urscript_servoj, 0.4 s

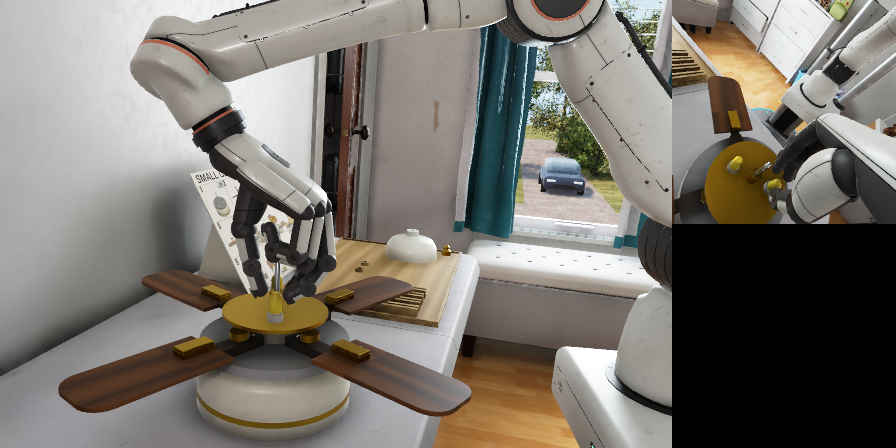R joints -5 33 75 -51 133 129, 574 13 182, 6 0 -100, -99 -12 -6, 19, tips 21 46 177, 34 87 179, 9 86 177, -14 57 94, -30 56 85. Torso joints 417. Base. Camera 436 722 432, 9 -97 -23, -99 -10 5
servoj([-0.0796, 0.5734, 1.3143, -0.8869, 2.3216, 2.2442])
rq_move(219)
set_thumb([0.021, 0.046, 0.177])
set_index([0.034, 0.087, 0.179])
set_middle([0.009, 0.086, 0.177])
set_ring([-0.014, 0.057, 0.094])
set_little([-0.030, 0.056, 0.085])
set_torso([0.417])
set_base([0.000, 0.000, 0.0000])

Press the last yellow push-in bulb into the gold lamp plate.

servoj([-0.0689, 0.3763, 1.5268, -0.6601, 1.9694, 2.4424])
set_index([0.033, 0.087, 0.179])
set_ring([-0.014, 0.057, 0.093])
set_base([0.000, 0.000, 0.0001])
